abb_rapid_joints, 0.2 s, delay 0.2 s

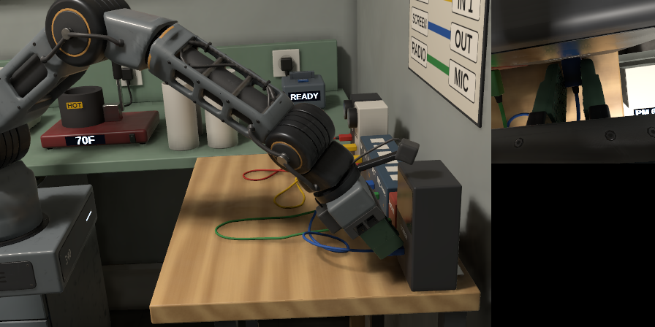R joints 25 48 73 28 27 -44, 678 -250 54, 59 -4 -81, -6 -100 1, 19. Torso joints 406. Camera 486 -998 442, 1 94 -33, 100 -4 -7
MoveAbsJ [25.5,48.2,73.4,28.1,27.2,-43.8], vmax, fine, tool0;
g_MoveTo 18.6;
Set_torso [406.1];

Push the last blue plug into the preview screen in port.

MoveAbsJ [25.5,47.9,73.9,28.2,27.1,-44.0], vmax, fine, tool0;
g_MoveTo 29.6;
